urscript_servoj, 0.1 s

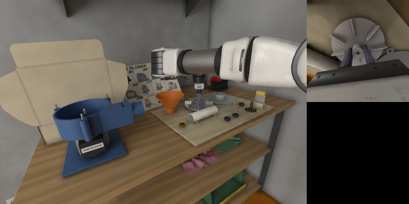R joints -17 88 97 85 -89 -83 -117, 758 -244 40, -1 0 -100, 75 -66 -1, 31. Torso joints 646. Base. Camera 186 326 362, 84 -40 -36, -46 -88 -9
servoj([-0.3040, 1.5390, 1.6963, 1.4911, -1.5547, -1.4456, -2.0336])
rq_move(182)
set_torso([0.646])
set_base([0.000, 0.000, 0.0000])

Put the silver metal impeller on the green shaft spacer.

servoj([-0.3173, 1.5835, 1.6373, 1.5097, -1.5941, -1.5071, -2.0354])
rq_move(254)
set_base([0.000, 0.000, -0.0001])
